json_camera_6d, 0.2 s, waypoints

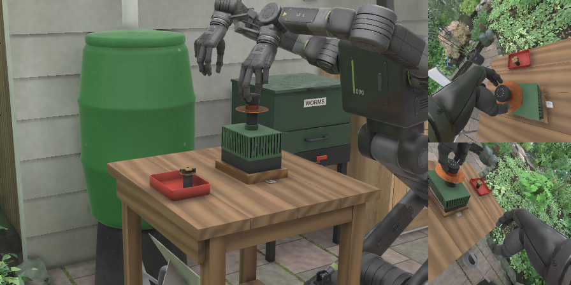R -5 -225 1863, -1 97 26, -57 21 -79, 45, tips 15 17 124, 24 77 125, 6 77 125, -10 40 66, -21 39 60. L 102 -131 1630, -1 96 27, 49 -23 84, 52, tips 15 -13 124, 24 -80 125, 6 -80 125, -10 -40 66, -21 -40 59. Base. Camera 519, 1 -97 -26
{"right": {"position": [-0.005, -0.225, 1.863], "rotation": [0.822, 0.154, -0.548, -0.569, 0.211, -0.794], "gripper": 0.045, "thumb": [0.015, 0.017, 0.124], "index": [0.024, 0.077, 0.125], "middle": [0.006, 0.077, 0.125], "ring": [-0.010, 0.040, 0.066], "little": [-0.021, 0.039, 0.060]}, "left": {"position": [0.102, -0.131, 1.630], "rotation": [-0.872, -0.139, 0.470, 0.490, -0.227, 0.842], "gripper": 0.052, "thumb": [0.015, -0.013, 0.124], "index": [0.024, -0.080, 0.125], "middle": [0.006, -0.080, 0.125], "ring": [-0.010, -0.040, 0.066], "little": [-0.021, -0.040, 0.059]}, "base": [0.000, 0.000, 0.000]}

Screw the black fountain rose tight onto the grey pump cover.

{"right": {"position": [-0.005, -0.225, 1.863], "rotation": [0.822, 0.153, -0.548, -0.569, 0.211, -0.795], "gripper": 0.045, "thumb": [0.015, 0.017, 0.124], "index": [0.024, 0.077, 0.125], "middle": [0.006, 0.077, 0.125], "ring": [-0.010, 0.040, 0.066], "little": [-0.021, 0.039, 0.060]}, "left": {"position": [0.103, -0.131, 1.631], "rotation": [-1.000, -0.012, 0.023, 0.025, -0.259, 0.965], "gripper": 0.053, "thumb": [0.015, -0.013, 0.124], "index": [0.024, -0.080, 0.125], "middle": [0.006, -0.080, 0.125], "ring": [-0.010, -0.040, 0.066], "little": [-0.021, -0.040, 0.059]}, "base": [0.000, 0.000, 0.000]}
